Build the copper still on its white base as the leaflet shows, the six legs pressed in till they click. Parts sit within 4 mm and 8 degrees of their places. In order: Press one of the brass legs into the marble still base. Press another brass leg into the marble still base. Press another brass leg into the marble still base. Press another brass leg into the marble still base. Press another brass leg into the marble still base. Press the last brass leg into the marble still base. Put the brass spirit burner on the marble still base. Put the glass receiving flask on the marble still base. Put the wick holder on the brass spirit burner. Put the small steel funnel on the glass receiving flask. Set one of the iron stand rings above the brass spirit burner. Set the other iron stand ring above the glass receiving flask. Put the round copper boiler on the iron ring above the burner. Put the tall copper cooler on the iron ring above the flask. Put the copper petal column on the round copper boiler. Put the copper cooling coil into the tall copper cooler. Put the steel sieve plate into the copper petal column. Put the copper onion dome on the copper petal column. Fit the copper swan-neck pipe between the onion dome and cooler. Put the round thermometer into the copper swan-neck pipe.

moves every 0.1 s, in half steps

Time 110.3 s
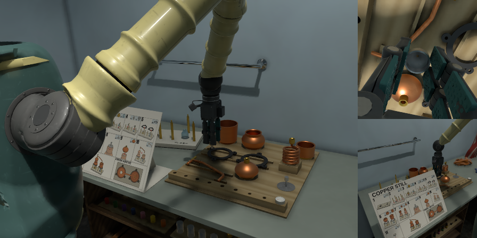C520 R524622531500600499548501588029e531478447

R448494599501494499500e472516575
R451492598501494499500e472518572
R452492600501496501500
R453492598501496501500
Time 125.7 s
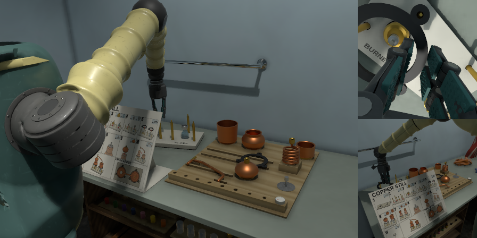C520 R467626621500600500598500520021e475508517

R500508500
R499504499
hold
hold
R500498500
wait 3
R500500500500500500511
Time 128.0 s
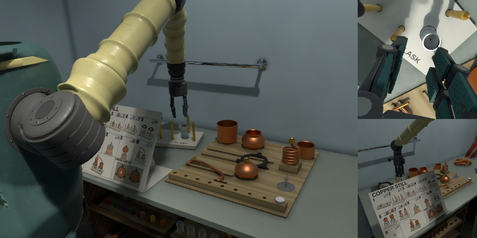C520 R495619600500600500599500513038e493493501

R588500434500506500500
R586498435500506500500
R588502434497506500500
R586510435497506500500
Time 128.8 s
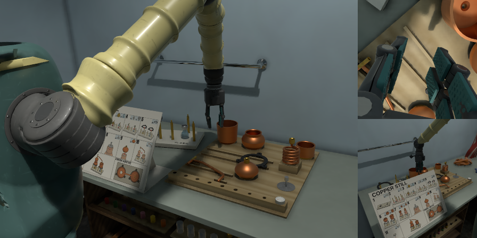C520 R534623572500600500600500504038e516488480

R586522435500506500500
R586522435500506500500
R586522435500506500500
R583524435500504500500
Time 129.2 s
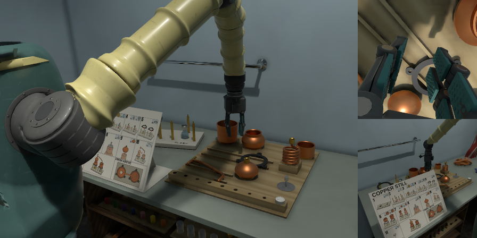C520 R550627559500600500600500500038e527491471

R583526435499506499500
R584528438499506499500
R581530441500506500500
R564528450e537524466
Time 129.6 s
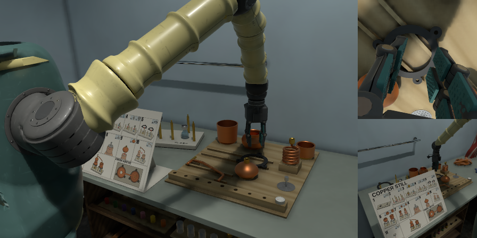C520 R571634544500600500600500495038e536495462

R544522464499502499500e526520475
R520510484e511510491
hold
hold
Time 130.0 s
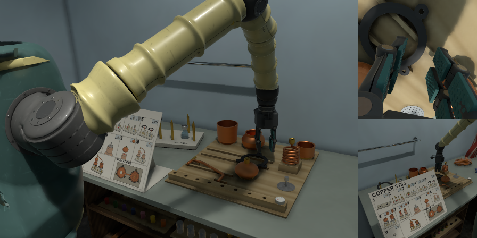C520 R577637539500600500600500494038e540498458

hold
R503506503
R504512504
R503522503
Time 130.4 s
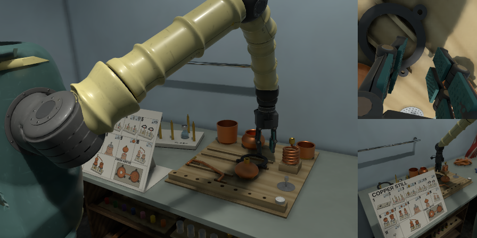C520 R578638539500600500600500494038e540499459

R500530500
R500536500
R500538500503500500500
R497534500
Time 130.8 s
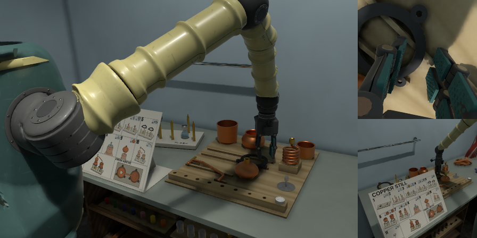C520 R578646539500600500600500494038e541504462

R499524499
R500512500
hold
R499500501500500500490
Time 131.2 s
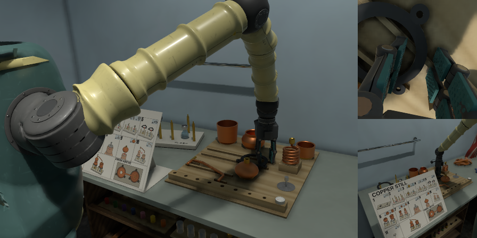C520 R578649539500600501600500494038e542506462

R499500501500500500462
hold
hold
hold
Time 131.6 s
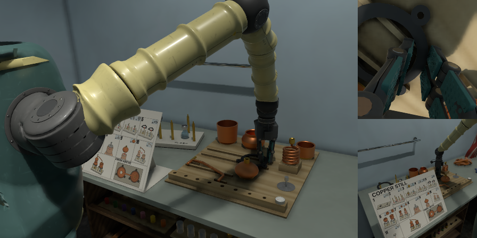C520 R578649539500600501600500494021e542506463

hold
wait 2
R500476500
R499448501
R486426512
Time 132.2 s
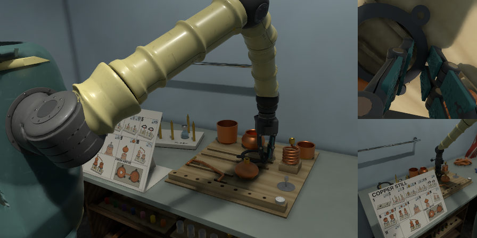C520 R578643540500600501600500494022e541503461

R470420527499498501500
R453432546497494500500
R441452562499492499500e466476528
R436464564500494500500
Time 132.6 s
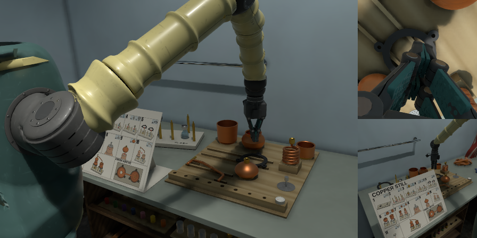C520 R567629550501600500600499499000e534494464

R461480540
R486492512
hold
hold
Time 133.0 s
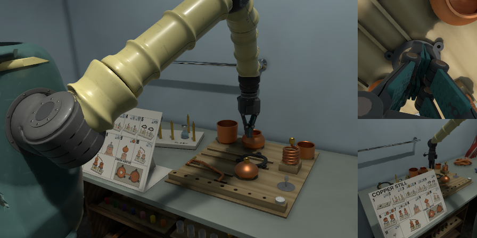C520 R564628553500600500600500499000e531493466

R500500500
R500500500500500500538
R511508488
R527518473500502500500
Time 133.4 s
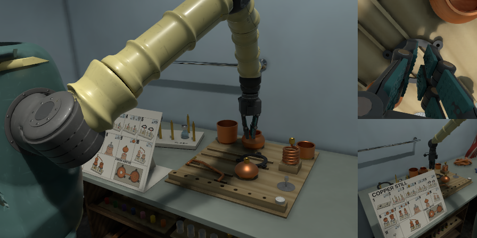C520 R566629552500600500600500499024e532494466

R543530458500504500500
R553538451500504500500
R549536455
R535524467500502500500
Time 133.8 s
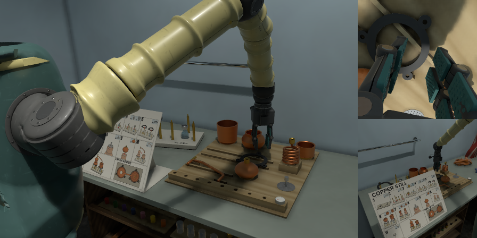C520 R576636542500600500600500497038e538498461

R518510481
R504502493
hold
R499500501
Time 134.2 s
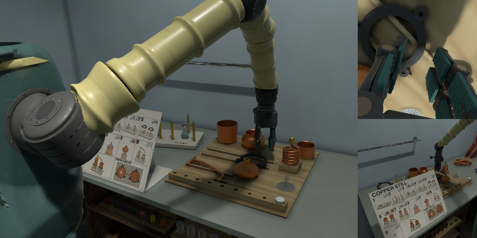C520 R578637541500600500600500496038e539499460

hold
R500514500
R503530500
R503542500
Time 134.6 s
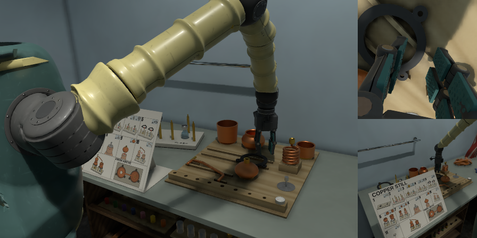C520 R578642541500600500600500496038e540501461

R501546501
R499542499
R499532499
R499518501
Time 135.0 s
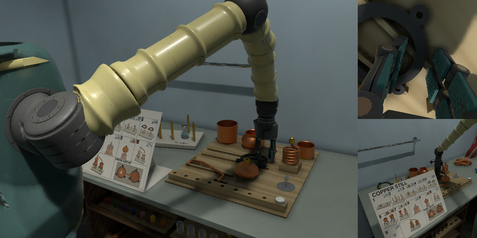C520 R578650541500600500600500496038e541507464

hold
R497508500500502500490
R499508499499502501490
R499508499499500501490
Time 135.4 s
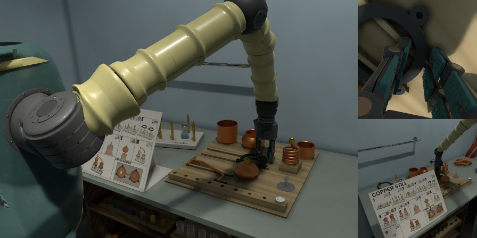C520 R578649541500600500600500495028e541507464

R500508500500500500490e504506498
R499508501500500500490e504506498
R500508500500500500490e503506500
R499508499500500500490e501504501
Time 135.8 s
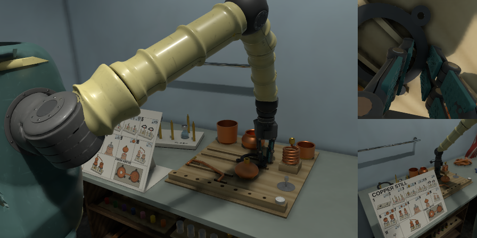C520 R578649541500600500600500496021e542507463

R499508499500500500490e501504501
hold
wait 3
R497482500
R496456502
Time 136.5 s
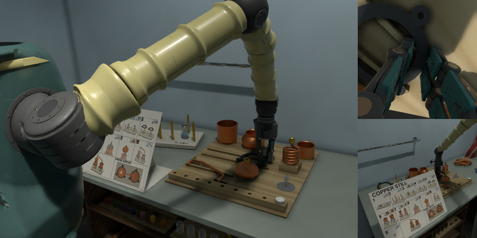C520 R578647541500600500600500495021e541506463

R485428516500498500500
R469418531500496500500
R451428548499494501500
R440444559499494501500
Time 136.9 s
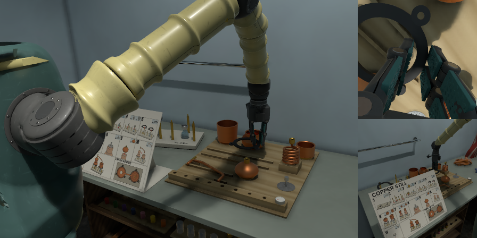C520 R570632548500600500600500499021e536497463

R435456565500494500500e465480533
R429460568500494500500e465486536
R428468567500492500500e464490540
R428474570500492500500e464494543
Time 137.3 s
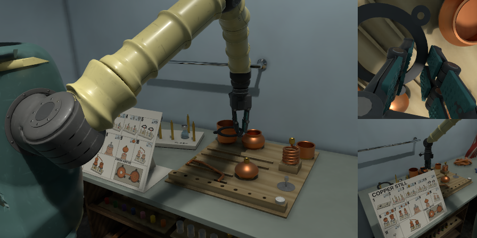C520 R555624563501600500600499504021e527493471

R427480571500492500500
R427480571501492501500
R427480571501492501500
R427478571500492500500
